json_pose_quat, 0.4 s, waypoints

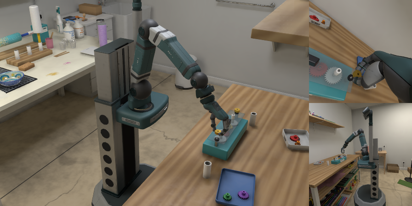R 540 -143 141, 0 0 -100, 95 -32 0, 20, tips 15 29 124, 24 64 126, 7 64 126. Base. Camera 862 -1313 925, -42 77 -48, 88 48 0
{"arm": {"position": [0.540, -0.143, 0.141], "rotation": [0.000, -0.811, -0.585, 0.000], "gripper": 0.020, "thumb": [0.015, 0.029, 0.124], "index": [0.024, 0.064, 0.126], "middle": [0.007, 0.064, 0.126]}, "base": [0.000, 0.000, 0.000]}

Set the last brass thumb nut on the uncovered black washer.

{"arm": {"position": [0.540, -0.142, 0.131], "gripper": 0.005, "thumb": [0.016, 0.042, 0.120], "index": [0.023, 0.056, 0.124], "middle": [0.007, 0.057, 0.123]}}
